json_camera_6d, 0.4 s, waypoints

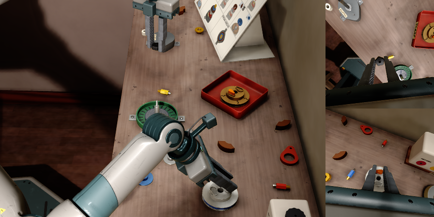R 160 178 1168, 61 49 61, 23 64 -74, 21. L -20 -191 1450, 0 75 66, 86 34 -39, 28. Base. Camera 951, 0 -75 -66
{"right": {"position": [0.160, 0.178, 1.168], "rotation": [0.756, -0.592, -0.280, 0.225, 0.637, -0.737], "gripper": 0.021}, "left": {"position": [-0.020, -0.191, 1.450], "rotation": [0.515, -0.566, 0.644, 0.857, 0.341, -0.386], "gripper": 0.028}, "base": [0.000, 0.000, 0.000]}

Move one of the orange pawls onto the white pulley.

{"right": {"position": [0.162, 0.179, 1.168], "rotation": [0.712, -0.624, -0.324, 0.225, 0.639, -0.736], "gripper": 0.000}, "left": {"position": [-0.020, -0.191, 1.450], "rotation": [0.515, -0.565, 0.644, 0.857, 0.341, -0.386], "gripper": 0.000}, "base": [0.000, 0.000, 0.000]}
